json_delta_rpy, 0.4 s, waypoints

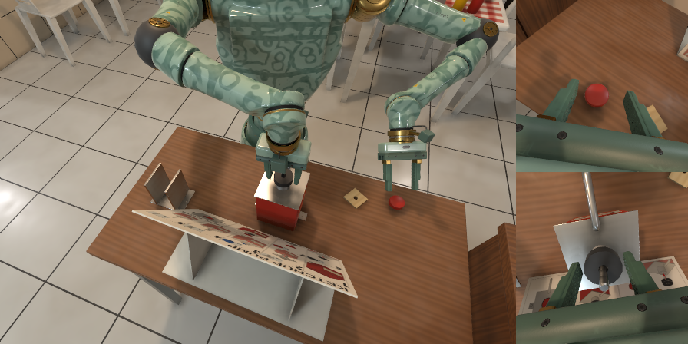R 533 14 168, -1 5 -100, 25 97 4, 57. L 494 343 75, 76 6 -64, 7 -100 0, 62. Camera 923 -18 732, -58 -4 -81, -4 100 -2

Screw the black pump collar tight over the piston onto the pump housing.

{"right": {"position": {"x": 1.1, "y": -0.1, "z": 1.3}, "rotation": {"roll": -0.4, "pitch": -1.9, "yaw": 48.0}}, "left": {"position": {"x": 0.1, "y": -0.2, "z": 0.0}}}
